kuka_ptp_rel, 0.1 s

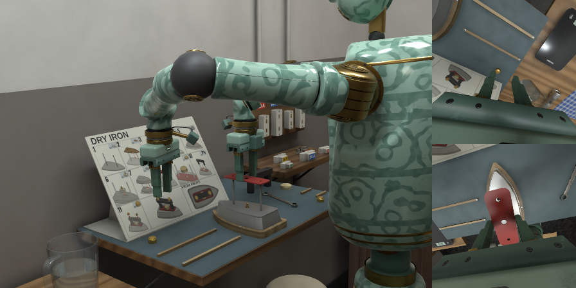R joints 95 5 -98 97 118 -98 133, 381 49 145, -1 1 -100, -18 -98 -1, 48. L joints 111 47 -120 96 -105 84 24, 496 282 152, 0 0 -100, -7 100 0, 36. Torso joints 372. Base. Camera -249 1285 525, 49 -84 -21, -87 -50 -3

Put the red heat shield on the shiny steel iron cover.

R: PTP_REL {A1 -0.20, A2 -0.03, A3 -0.07, A4 -0.18, A5 -0.22, A6 0.09, A7 -0.14}
R: GRIP(44.0)
